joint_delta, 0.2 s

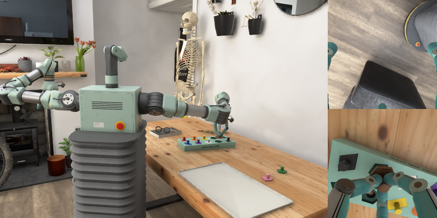R joints 50 71 -37 75 -150 126 32, 433 -601 96, -1 0 -100, -18 98 0, 7, tips 0 -9 145, 10 6 145, -13 7 146. L joints 157 89 -123 122 -145 165 -128, 278 458 287, 0 0 -100, 0 -100 0, 142, tips 0 82 147, 71 -41 147, -71 -41 147. Torso joints 306. Base. Camera -1244 -362 609, 98 8 -21, 8 -100 2

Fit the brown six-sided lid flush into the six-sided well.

R537488455485511483514521t500525482i466484471m534481471 L501501501501497504497500 B500500500
